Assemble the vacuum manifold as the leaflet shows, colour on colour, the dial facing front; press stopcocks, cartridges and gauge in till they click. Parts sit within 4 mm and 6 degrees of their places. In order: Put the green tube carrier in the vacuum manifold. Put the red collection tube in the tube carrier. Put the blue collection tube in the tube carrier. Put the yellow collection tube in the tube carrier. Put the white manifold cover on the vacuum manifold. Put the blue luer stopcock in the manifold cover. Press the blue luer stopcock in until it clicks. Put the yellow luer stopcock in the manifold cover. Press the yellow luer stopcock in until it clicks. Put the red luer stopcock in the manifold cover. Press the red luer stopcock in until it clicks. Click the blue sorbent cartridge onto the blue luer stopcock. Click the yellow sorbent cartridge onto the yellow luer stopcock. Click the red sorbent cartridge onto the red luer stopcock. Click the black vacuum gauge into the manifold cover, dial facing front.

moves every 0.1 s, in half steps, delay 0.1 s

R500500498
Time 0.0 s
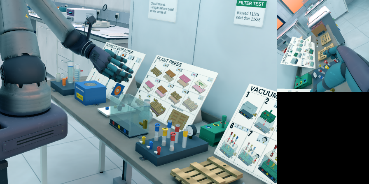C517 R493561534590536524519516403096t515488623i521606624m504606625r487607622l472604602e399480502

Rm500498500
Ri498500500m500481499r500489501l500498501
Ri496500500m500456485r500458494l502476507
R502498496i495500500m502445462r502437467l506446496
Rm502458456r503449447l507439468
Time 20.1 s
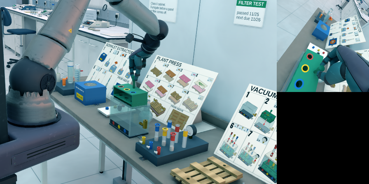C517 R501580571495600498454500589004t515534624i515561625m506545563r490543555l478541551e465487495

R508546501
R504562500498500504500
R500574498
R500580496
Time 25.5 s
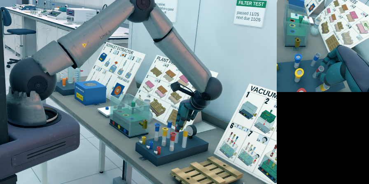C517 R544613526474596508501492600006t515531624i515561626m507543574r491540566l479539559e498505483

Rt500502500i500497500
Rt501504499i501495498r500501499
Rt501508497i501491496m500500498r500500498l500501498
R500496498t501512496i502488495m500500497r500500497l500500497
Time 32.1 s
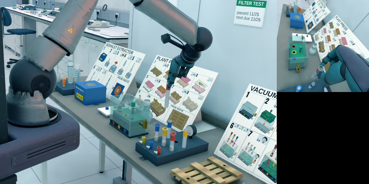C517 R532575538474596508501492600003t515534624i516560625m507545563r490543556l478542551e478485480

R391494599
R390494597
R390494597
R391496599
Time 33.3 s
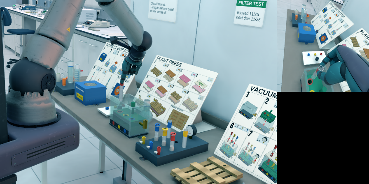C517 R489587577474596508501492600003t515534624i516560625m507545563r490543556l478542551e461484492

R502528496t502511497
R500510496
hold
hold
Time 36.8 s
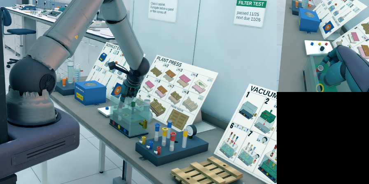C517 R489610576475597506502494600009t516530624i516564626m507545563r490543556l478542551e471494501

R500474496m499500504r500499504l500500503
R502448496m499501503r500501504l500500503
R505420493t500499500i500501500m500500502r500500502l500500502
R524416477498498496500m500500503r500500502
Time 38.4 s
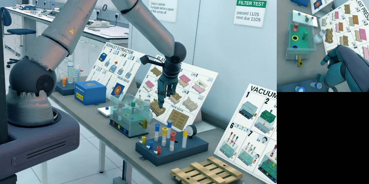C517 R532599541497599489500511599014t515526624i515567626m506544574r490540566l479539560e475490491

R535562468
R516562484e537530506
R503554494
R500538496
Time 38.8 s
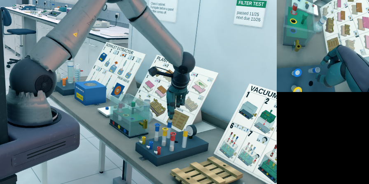C517 R538607536500599486500514599014t515526624i515567626m506544574r490540566l479539560e480494492

R498520498
hold
hold
hold
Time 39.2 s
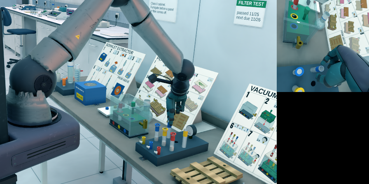C517 R538612536500599486500514599014t515526624i515567626m506544574r490540566l479539560e483496493

Rt500505500i500494500
R500500500
Rt500505500i500494500
Rt500504500i501494500
Rt500504500i501494500
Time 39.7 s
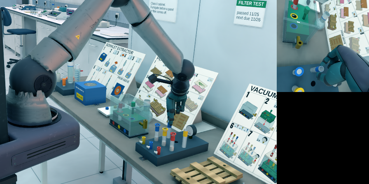C517 R538612536500599486500514599007t515531624i515562626m506544574r490540566l479539560e483496493

R498500498t500501499i500497499
Rt501506498i501494498m500500499r500500499l500500499
Rt501510496i501491496m500500497r500500497l500500497
R500496498t501513496i502489496l501500497
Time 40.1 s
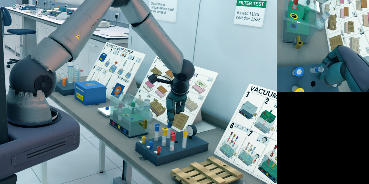C517 R538612536500599486500514599005t515532624i516559626m506544574r490540566l479539559e483496493

R500482498t501512497m500500497r500500497
R500460498m500500497r500500497l501501497
R498430498m500500497
R498404498m500500497r500500497
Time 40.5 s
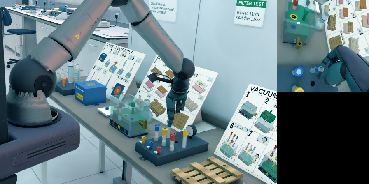C517 R538609536500599486500514599004t515533624i516559625m506544570r490540562l479540555e480494492

R498382500m500500497r500500497l500500498
R498372500
R487368508m500500497r500501497l500500498e447454474
R472376515e442456472
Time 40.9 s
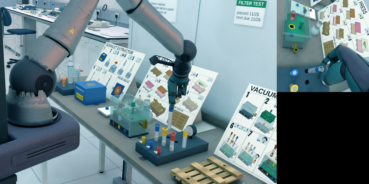C517 R538593536500599486500514599004t515533624i516559625m506544567r491540559l479540553e474488490

R441402533m500500497l500501499e437460479
R415436550m500501498r499501499l500501499e432466488
R395466564e433472494
R387482569e435476495
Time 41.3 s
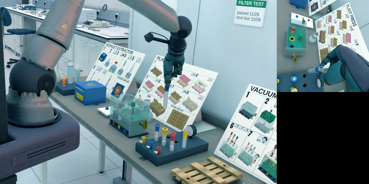C517 R528575542500599486500514599004t515533624i516559625m507545564r490541557l479541552e461480485

R383490570m500500499r500502499l500501499e439480497
R385498567e446486500
R402524557e463496508
R424554543e482506520
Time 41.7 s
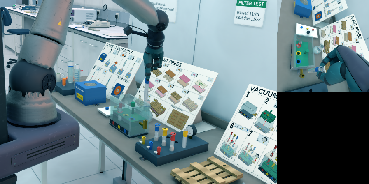C517 R509574553500599486500514599004t515533624i516559625m507545563r490543556l478542551e452477485

R455580525e506516532
R477590511e522522536
R492582501
R498562496
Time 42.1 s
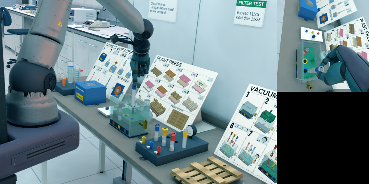C517 R501587558500599486500514599004t515533624i516559625m507545563r490543556l478542550e453480490

R500534496
hold
hold
hold
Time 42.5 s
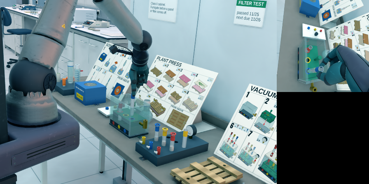C517 R501593558500599486500514599004t515533624i516559625m507545563r490543556l478542550e455481492

R502510496502500500500
R502520496504500500500
R502530496
R500536498
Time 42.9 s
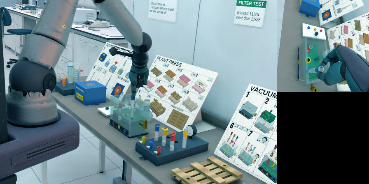C517 R501595558500599487500513599004t515533624i516559625m507545563r490543556l478542550e456482492

R500546498502500500500
R498554498
R500558498
R500554498
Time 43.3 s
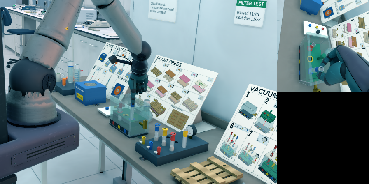C517 R501604558500599488500512599004t515533624i516559625m507545563r490543556l478542550e461485495

R500544498
R500532498t502511497
hold
hold
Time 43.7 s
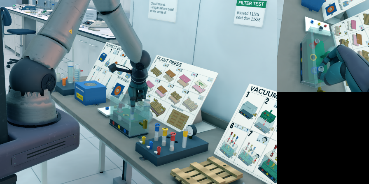C517 R501610558500599488500512599004t515533624i516559625m507545563r490543556l478542550e464488497

hold
hold
Rt501506498i501495498
R500496498t499500500i500499500
Rt500498500i500502500
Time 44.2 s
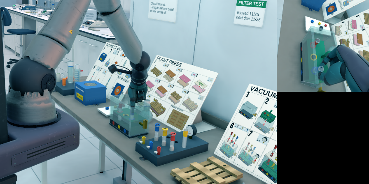C517 R501610558500599488500512599004t516533624i516560625m507545563r490543556l478542551e464488497

Rt500496500i499504500
hold
Rm500500501
Rm500500502r500499502l500499501
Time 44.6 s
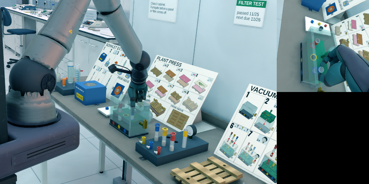C517 R501610558500599488500512599010t515529624i515563625m507545563r490543556l478542550e464488497

Ri500501500m500499507r500498506l501498505
R500490496t500497500i500503500m500499505r500498504l501497505
R500474496m500499507r500498506l501498506e491488489
R502448496m500500505r500499505e479478478
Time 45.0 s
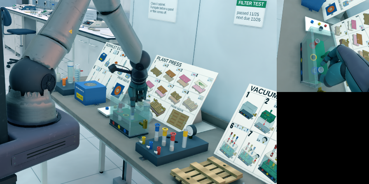C517 R501609558500599488500512599012t516528624i515566626m507544569r490541561l479539556e463487497

R507420491m500500505l500500503
R525416475502498502500
R555436451505496506500r500500501l500500501
R582466426507494509500l500500501
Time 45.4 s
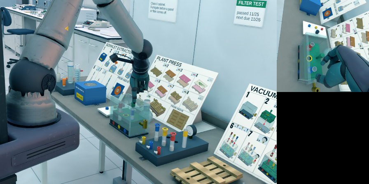C517 R503598556500599489499511599014t515526624i515567626m507543574r490540565l479539559e460483493

R599490414509492511500r500500501
R604502408511490511500
R604506408511490511500
R604508408512490513500e589534472
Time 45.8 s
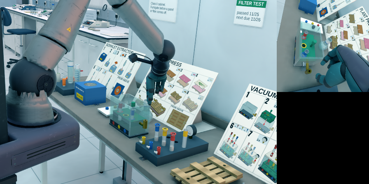C517 R521596542494600494493505600014t515526624i515567626m507543574r490540566l478539560e471485487

R604508408510492513500e589540470
R604508408510492513500
R604508408509490511500
R595516415509490511500
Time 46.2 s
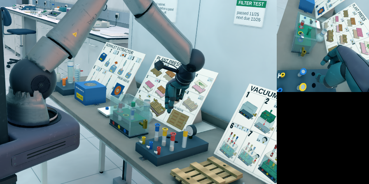C517 R538598527487599499488499599014t515526624i515567626m507543574r490540566l478539560e486492482

R582534426507492509500
R560550445505494507500
R536562466
R516562482
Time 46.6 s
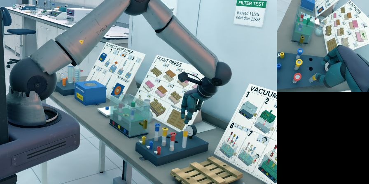C517 R550603518483598502484495599014t515526624i515567626m507543574r490540566l478539560e496500479

R503554494
R500538498
R498520500
hold
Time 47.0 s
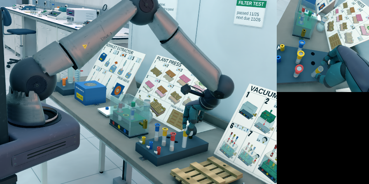C517 R551612517482598502484495599014t515526624i515567626m507543574r490540566l478539560e501507480

hold
R498500498
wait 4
R496500500
hold
hold
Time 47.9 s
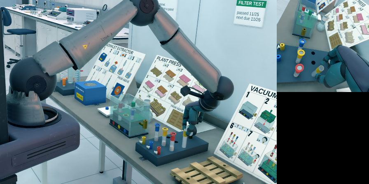C517 R551613517482598502484495599014t515526624i515567626m507543574r490540566l478539560e501507480

R498498500
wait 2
Rt500504500i500495500
hold
R500498500i500494500
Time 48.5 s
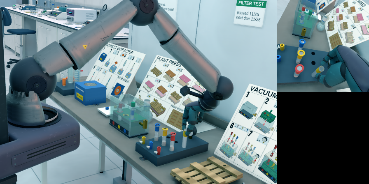C517 R551612517482598502484495599010t515529624i515564626m507544574r490540566l478539560e501507480

Rt499504500i500494500
Ri501494500
Rt500503500i501494500
R498498498t501501500i501496499
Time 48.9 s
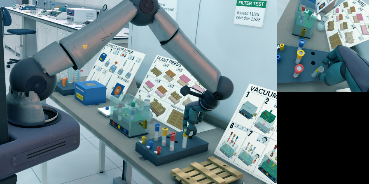C517 R551612517482598502484495599006t515531624i516559626m507544574r490540566l478539560e501507480

Rt501506498i501493497m500500499r500500498l501500499
Rt501511497i501489496m500500497r500500497l501500497
Rt501512496
R498488498t501512496i502489496m500500497r500500497l501500497e499494492
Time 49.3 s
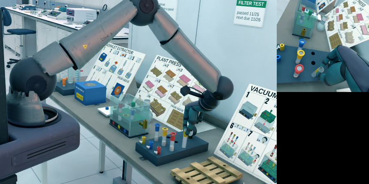C517 R551612517482598502484495599004t515531624i516557625m507544572r490540564l479539558e501507480

R498470500t501512497m500500497r500500497l501500497
R500440498m500500497
R500408498m500500497r500500497l500500498
R500382498
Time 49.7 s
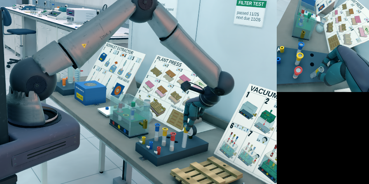C517 R551605517482598502484495599004t515532624i516557625m507544568r490540560l479539554e499503478

R498364500m500500497r500501497l500501498
R487362510
R471368525e441440491
R445396549t502512497m500500497r499501498l500501499
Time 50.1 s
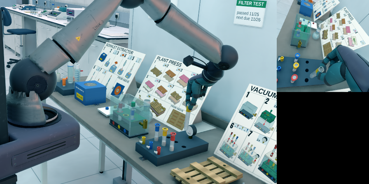C517 R550586518483598502484495599004t515532624i516557625m507544566r491541558l479540552e493495477

R420432572
R401466588
R392486597m500501499r500502499l500501499
R390492597
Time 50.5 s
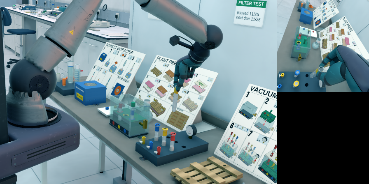C517 R535574531482598502484495599004t515532624i516558625m507544563r490542556l479541551e478485479

R390494597
R390494597
R390496597e449480512
R390496597
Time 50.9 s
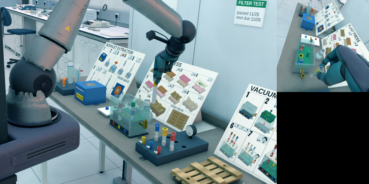C517 R517574547482598502484495599004t515532624i516558625m507545562r490543556l478542551e468481482

R390494597
R398506592
R409530581
R432560558
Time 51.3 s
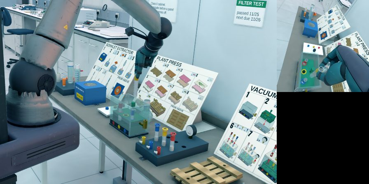C517 R502574561482598502484495599004t515532624i516558625m507545562r490543556l478542551e463479484

R459586533
R483592510
R496578500
R500552496
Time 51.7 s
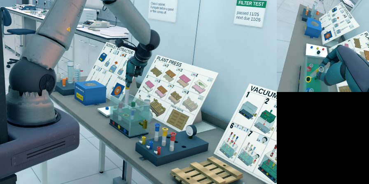C517 R495589567482598502484495599004t515532624i516558625m507545562r490543556l478542551e465484491

R502528496
hold
R500502498
hold
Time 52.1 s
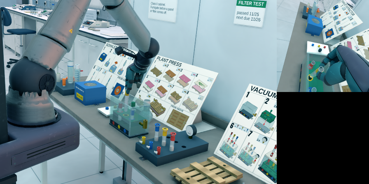C517 R495593567482598502484495599004t515532624i516558625m507545562r490543556l478542551e466485492

Rt503512496
R500500498
R500506500496500498500
R498516502494500497500
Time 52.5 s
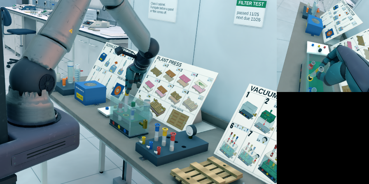C517 R495593567482598502484496599004t516532624i516558625m507545562r490543556l478542551e466485492

R498526504492500497500
R500534500e514516515
R500546498
R500556498
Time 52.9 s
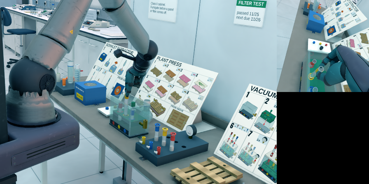C517 R495597568484599498484499599004t516532624i516558625m507545562r490543556l478542551e466487495

R500560498
R500558498
R500546496
R498532496
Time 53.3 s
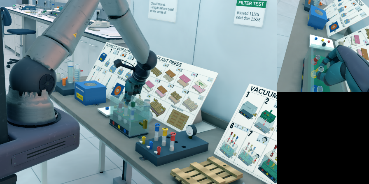C517 R495608568484599498484500599004t516532624i516558625m507545562r490543556l478542551e471492498

hold
R500506498
hold
hold
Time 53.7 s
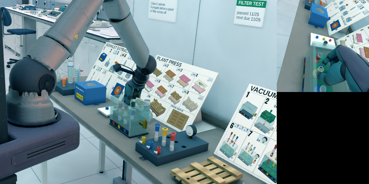C517 R495610568484599498484499599004t516532624i516558625m507545562r490543556l478542551e472493499

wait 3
R502498496
hold
hold
Rt500506499i500495499
R500496498t500501500i500499500
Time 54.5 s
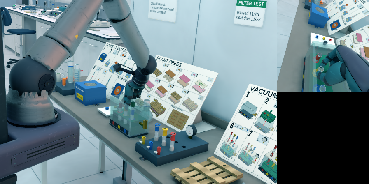C517 R495610567484599498484499599004t516532624i516558625m507545562r490543556l478542551e472493499

Rt500498500i500502500
Rt500496500i500504500
Rt500491499i499511499m500500502r500499502l500499501
Rm500497504r500497503l500498505
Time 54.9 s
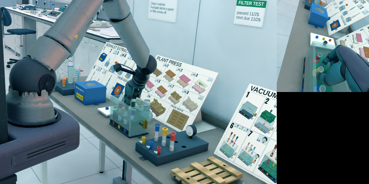C517 R495610567484599498484499599008t516530624i516560626m507545562r490543556l478542551e472493499

Rt499497500m499500505r500499505l500499504
Ri500502500m499500506r500499503l501498504
R500488498t499491501i500511501m500500506r500500502l501499504
R500472498i500510500m500500502r500501504l501499504
